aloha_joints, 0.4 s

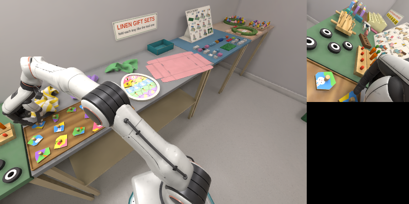R joints -40 46 53 18 76 -96, 546 584 47, -1 6 -100, -20 98 6, 6, tips 21 47 176, 22 87 178, 9 62 106, -14 57 94, -30 55 84. Torso joints 357. Base. Camera 17 134 583, 64 -21 -74, -31 -95 0
[-0.690, 0.796, 0.933, 0.309, 1.334, -1.673, 0.04, 0.021, 0.047, 0.176, 0.022, 0.087, 0.178, 0.009, 0.062, 0.106, -0.014, 0.057, 0.094, -0.030, 0.055, 0.084, 0.357, 0.000, 0.000, 0.000]

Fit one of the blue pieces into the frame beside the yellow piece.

[-0.690, 0.799, 0.947, 0.321, 1.317, -1.679, 0.00, 0.021, 0.052, 0.176, 0.022, 0.078, 0.178, 0.009, 0.062, 0.106, -0.014, 0.057, 0.093, -0.030, 0.056, 0.084, 0.357, 0.000, 0.000, 0.000]
